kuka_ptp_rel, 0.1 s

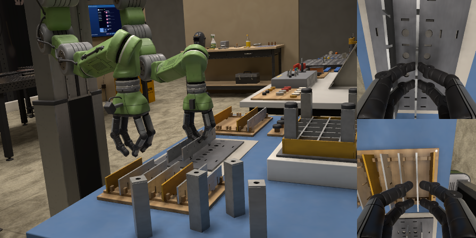R joints 26 -26 81 46 135 127 -71, 433 -369 109, 0 0 -100, -100 0 0, 10, tips 18 -13 146, 18 13 147, -18 13 146, -18 -13 146. L joints -33 9 27 67 133 129 -14, 468 -49 54, 0 0 -100, 100 1 0, 0, tips 18 6 145, 18 -7 146, -18 -6 145, -18 6 145. Torso joints 791. Base. Camera 988 -1152 385, -46 86 -21, 89 46 -7

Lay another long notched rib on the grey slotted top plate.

R: GRIP(10.1)
L: PTP_REL {A1 -0.02, A2 0.10, A3 -0.21, A4 -0.05, A5 0.18, A6 -0.28, A7 0.20}
